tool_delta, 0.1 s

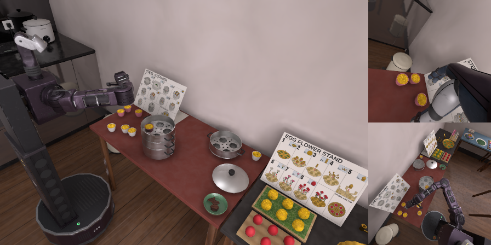R -365 801 1306, 1 100 0, -16 0 99, 77, tips 13 -6 104, 20 84 105, 6 85 105, -8 34 56, -18 33 50. Base. Camera 1044, 3 61 79, 100 -4 0

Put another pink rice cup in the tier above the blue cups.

R497506506500500500501t500500500i500500500m500500500r500500500l500500500 B500500500
